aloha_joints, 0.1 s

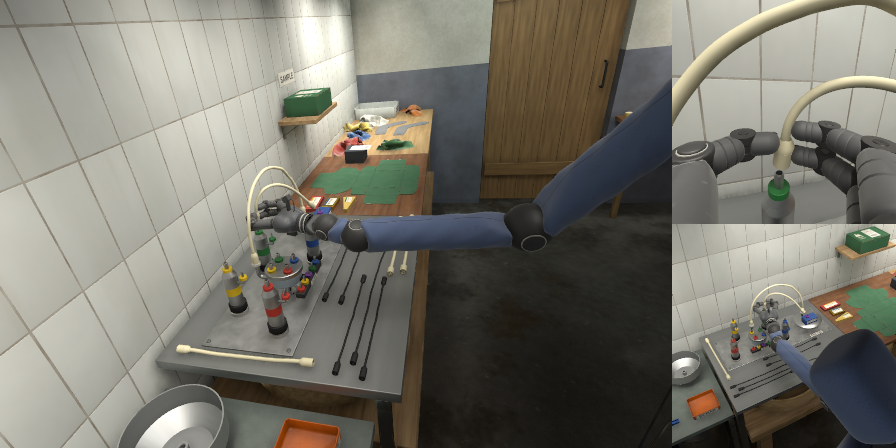R joints 28 21 8 63 20 -7 104, 1041 -783 218, 80 -60 2, -60 -80 -3, 10, tips 0 -16 157, 15 16 158, -15 18 161. Torso joints 936. Base. Camera 882 290 701, -7 -88 -47, -98 14 -12
[0.481, 0.364, 0.135, 1.093, 0.353, -0.119, 1.814, 0.07, 0.000, -0.016, 0.157, 0.015, 0.016, 0.158, -0.015, 0.018, 0.161, 0.936, 0.000, 0.000, 0.000]

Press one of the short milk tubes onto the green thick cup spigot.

[0.481, 0.377, 0.115, 1.112, 0.350, -0.200, 1.758, 0.00, 0.000, 0.000, 0.148, 0.015, 0.005, 0.153, -0.015, -0.001, 0.151, 0.936, 0.000, 0.000, 0.000]
